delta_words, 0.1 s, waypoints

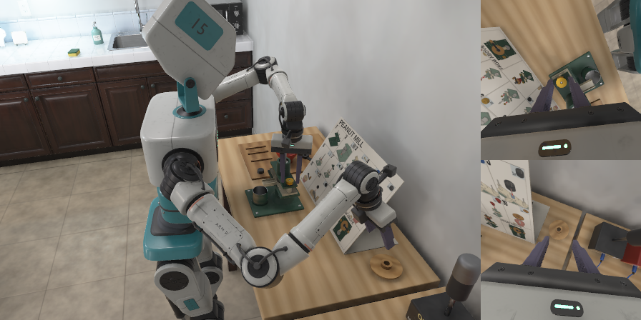R 354 743 725, 38 91 18, 42 0 -91, 60. L 148 776 1035, 1 100 0, -98 1 18, 39. Base. Camera 924, -2 56 83, 100 3 0

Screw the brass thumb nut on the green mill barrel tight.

R right 0 L up 1 ccw 39 B500500500
